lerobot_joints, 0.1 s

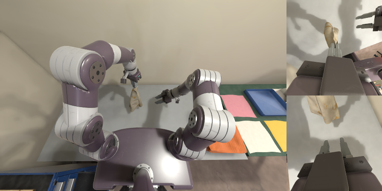R joints 13 13 64 80 62 50 -149, 404 -114 999, 7 68 -73, 99 -11 -1, 38. L joints -17 11 17 96 7 56 -21, 417 55 1177, -2 -9 -100, -56 -82 9, 2. Torso joints 820. Base. Head 0 57. Camera 12 -1 1682, 54 0 -84, 0 -100 0
{"right_j1.pos": 13.0, "right_j2.pos": 13.2, "right_j3.pos": 63.8, "right_j4.pos": 80.3, "right_j5.pos": 61.9, "right_j6.pos": 50.0, "right_j7.pos": -149.4, "right_grip.pos": 40, "left_j1.pos": -17.4, "left_j2.pos": 10.8, "left_j3.pos": 17.0, "left_j4.pos": 96.3, "left_j5.pos": 6.6, "left_j6.pos": 55.8, "left_j7.pos": -20.7, "left_grip.pos": 3, "t1.pos": 819.8, "forward.pos": 0.0, "left.pos": 0.0, "turn_left.pos": 0.0, "pan.pos": 0.0, "tilt.pos": 57.3}

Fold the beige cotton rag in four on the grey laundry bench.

{"right_j1.pos": 13.1, "right_j2.pos": 13.7, "right_j3.pos": 63.5, "right_j4.pos": 79.9, "right_j5.pos": 61.6, "right_j6.pos": 51.1, "right_j7.pos": -149.4, "right_grip.pos": 40, "left_j1.pos": -18.6, "left_j2.pos": 11.4, "left_j3.pos": 16.5, "left_j4.pos": 96.3, "left_j5.pos": 4.0, "left_j6.pos": 55.8, "left_j7.pos": -24.1, "left_grip.pos": 5, "t1.pos": 819.7, "forward.pos": 0.0, "left.pos": 0.0, "turn_left.pos": 0.0, "pan.pos": 0.0, "tilt.pos": 57.3}
